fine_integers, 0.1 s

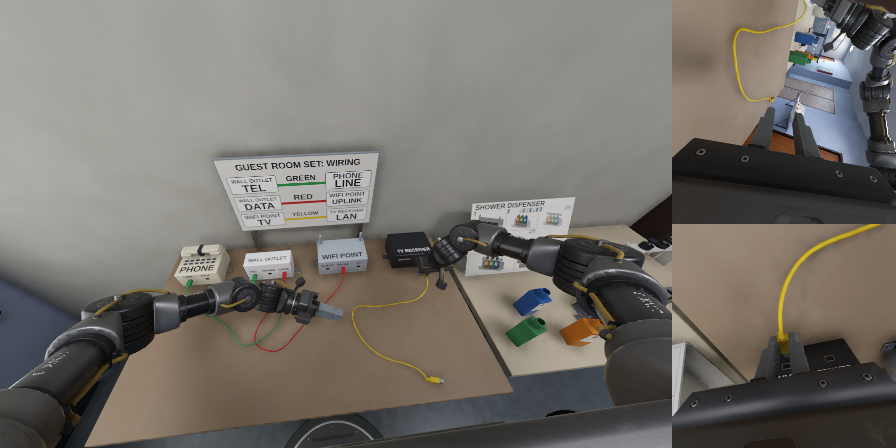R 572 -390 896, 26 0 -97, 1 100 0, 14. L 416 -43 966, -24 -94 -26, -7 -25 97, 26. Base. Camera 132 -9 1621, 71 -7 -70, -10 -99 0
57170,-38999,89616,140,28769,33,1398,41558,-4262,96566,18183,-2350,-1781,2598,0,0,0

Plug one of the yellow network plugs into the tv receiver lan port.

57318,-38941,89548,108,28761,33,0,41557,-4262,96567,18177,-2356,-1776,2598,-9,0,-1
